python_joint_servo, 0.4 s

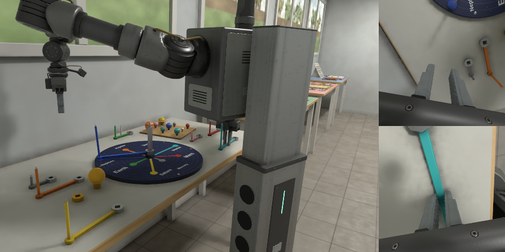R joints 86 34 -124 131 -63 -26 69, 339 -243 14, 0 0 -100, -92 -40 0, 11. L joints 125 59 -130 100 -79 15 -157, 480 490 232, 0 0 -100, -97 23 0, 26. Torso joints 717. Base. Camera -658 741 469, 77 -58 -26, -59 -81 3
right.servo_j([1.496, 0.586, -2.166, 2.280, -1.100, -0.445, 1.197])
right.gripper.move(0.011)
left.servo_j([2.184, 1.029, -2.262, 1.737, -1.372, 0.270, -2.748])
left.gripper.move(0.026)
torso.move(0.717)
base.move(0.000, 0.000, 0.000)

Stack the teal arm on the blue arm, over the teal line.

right.servo_j([1.582, 0.518, -2.123, 2.341, -1.153, -0.358, 1.123])
right.gripper.move(0.000)
left.servo_j([2.183, 1.030, -2.263, 1.734, -1.371, 0.270, -2.752])
